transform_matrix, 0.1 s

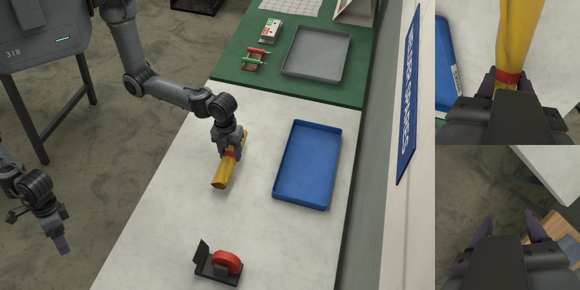R 443 -150 916, 21 0 -98, 98 0 21, 67. L 410 428 922, 11 9 -99, -75 -64 -14, 44. Base. Camera 1202 -64 1976, -59 33 -73, 49 87 -1
right matrix: 0.002 0.978 0.209 0.443 1.000 -0.001 -0.004 -0.150 -0.003 0.209 -0.978 0.916; gripper: 0.067
left matrix: 0.648 -0.754 0.106 0.410 -0.761 -0.643 0.086 0.428 0.003 -0.136 -0.991 0.922; gripper: 0.044
base: 0.000 0.000 0.000

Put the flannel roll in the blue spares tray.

right matrix: 0.002 0.978 0.208 0.444 1.000 -0.001 -0.003 -0.149 -0.003 0.208 -0.978 0.916
left matrix: 0.656 -0.747 0.106 0.432 -0.755 -0.650 0.086 0.477 0.004 -0.136 -0.991 0.927; gripper: 0.035
